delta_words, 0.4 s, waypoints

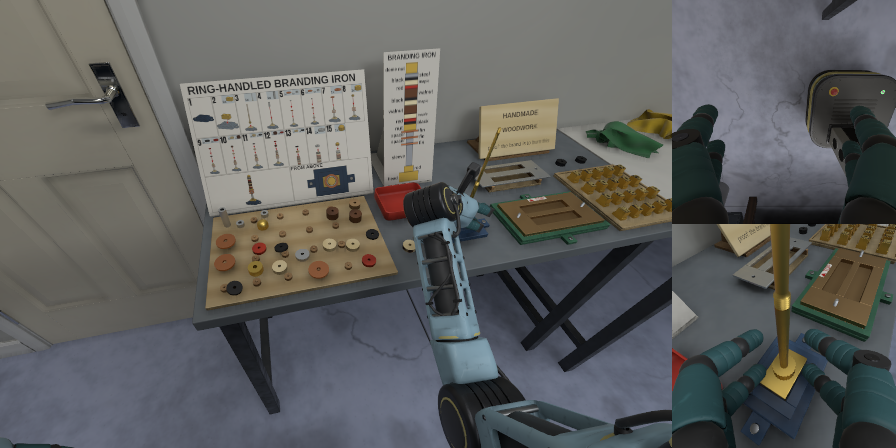R 292 454 505, 62 53 58, 68 0 -73, 35, tips 19 -26 131, 19 26 131, -19 25 131, -19 -25 131. L -402 513 37, 0 100 0, 98 0 21, 112, tips 19 66 131, 19 -66 131, -19 -66 131, -19 66 131. Base. Head -12 45. Camera 1301, 0 71 71, 100 0 0

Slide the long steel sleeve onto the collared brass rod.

R left 29 up 4 near 27 tipaway 0 open 1t500500500i500500500m500500500r500501500 L right 0 tipaway 0 B500500500
